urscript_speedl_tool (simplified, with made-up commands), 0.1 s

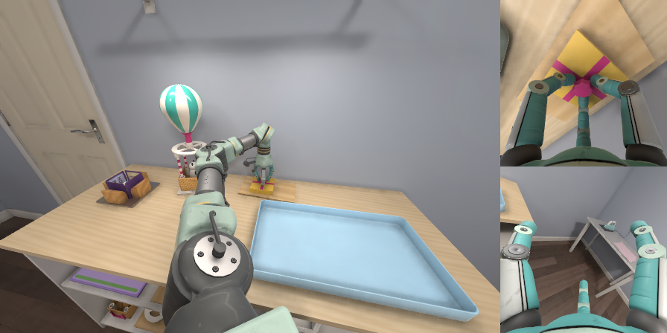R 447 215 -383, 78 13 61, 62 -2 -79, 142, tips 0 -82 147, 71 41 147, -71 41 147. L 63 460 691, 1 100 1, -84 1 54, 29, tips 0 21 147, 20 -12 147, -20 -12 147. Base. Head 70 29. Camera 514, 0 48 87, 100 0 0

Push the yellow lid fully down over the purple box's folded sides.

right: speedl(in_tool([0.000, 0.000, 0.000, 0.00, 0.00, 0.00]), a=5)
right: rq_move(0)
right: set_thumb([0.000, 0.000, 0.000])
right: set_index([0.000, 0.000, 0.000])
right: set_middle([0.000, 0.000, 0.000])
left: speedl(in_tool([-0.001, -0.003, -0.012, 0.00, 0.00, 0.00]), a=5)
left: rq_move(238)
left: set_thumb([0.000, 0.012, -0.008])
left: set_index([0.010, -0.005, -0.008])
left: set_middle([-0.014, -0.005, -0.008])
set_base([0.000, 0.000, 0.00])
set_head([0.00, 0.00])
